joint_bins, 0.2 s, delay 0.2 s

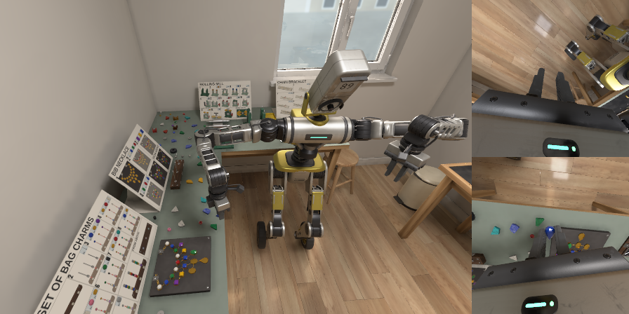R joints 73 81 -68 102 -91 96 -94, 391 -432 145, 0 0 -100, 91 42 0, 18. L joints 123 55 -89 115 120 -106 4, 340 213 317, 0 -1 -100, -87 -49 1, 24. Torso joints 381. Base. Camera 928 -353 877, -78 -2 -63, -2 100 -1

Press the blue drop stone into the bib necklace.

128 117 128 109 123 128 119 20 128 128 128 128 128 128 128 56 128 128 128 128
